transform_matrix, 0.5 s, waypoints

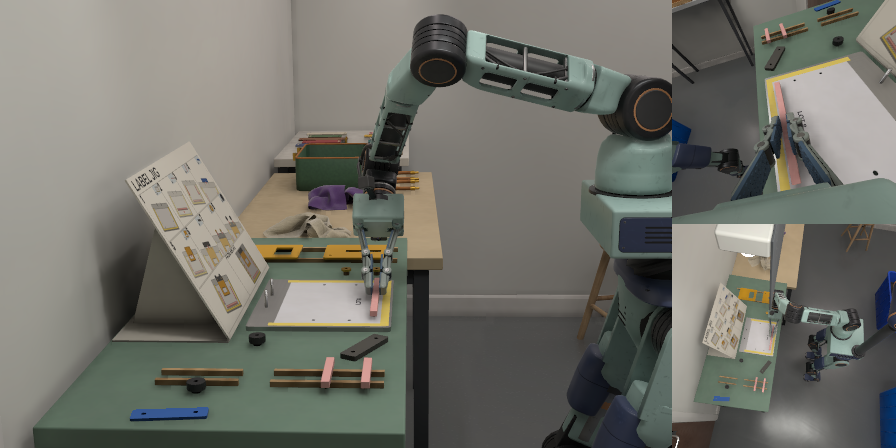R 479 36 38, 1 77 -63, 100 -1 1, 11. Base. Camera 424 1607 514, 8 -97 -23, -100 -7 -2
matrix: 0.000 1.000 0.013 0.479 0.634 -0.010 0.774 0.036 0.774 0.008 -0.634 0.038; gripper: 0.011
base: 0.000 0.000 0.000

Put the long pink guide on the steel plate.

matrix: 0.000 1.000 0.013 0.480 0.634 -0.010 0.773 0.036 0.773 0.008 -0.634 0.032; gripper: 0.000
